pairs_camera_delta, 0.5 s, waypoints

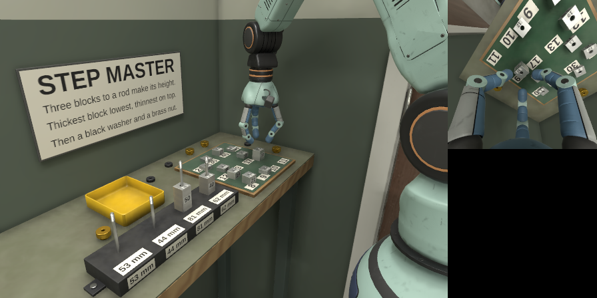R 93 -34 834, 1 93 37, -92 -14 36, 38, tips 0 -27 147, 23 14 147, -23 14 147. Base. Camera 354, -1 -92 -38

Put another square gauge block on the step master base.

position x=+2 y=+35 z=+17 rotation rx=+0.4 ry=-0.1 rz=-0.1 grip=+1 thumb thumb_x=+0 thumb_y=+0 thumb_z=+0 index index_x=+1 index_y=-1 index_z=+0 middle middle_x=+0 middle_y=+0 middle_z=+0 | base forward=+0 left=+0 turn_left=+0.0
